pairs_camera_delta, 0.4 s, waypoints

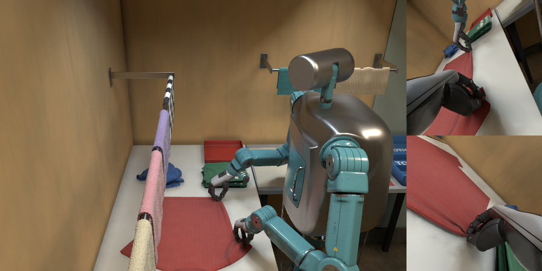R 68 276 1622, -1 90 45, -100 0 -1, 0, tips 16 42 122, 25 53 123, 4 55 123. L 153 401 1374, -1 89 45, 55 38 -74, 0, tips 16 -43 122, 27 -54 124, 4 -55 123. Base. Camera 986, 0 -89 -45

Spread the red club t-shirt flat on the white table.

R: position x=+1 y=+3 z=+2 rotation rx=+0.1 ry=+0.2 rz=-0.3 thumb thumb_x=+3 thumb_y=+29 thumb_z=-15 index index_x=-5 index_y=-16 index_z=-7 middle middle_x=+1 middle_y=-8 middle_z=-3 | L: position x=+1 y=+4 z=+1 rotation rx=-0.2 ry=+0.2 rz=-0.2 thumb thumb_x=+3 thumb_y=-27 thumb_z=-13 index index_x=-7 index_y=+17 index_z=-7 middle middle_x=+0 middle_y=+8 middle_z=-3 | base forward=+0 left=+0 turn_left=+0.0
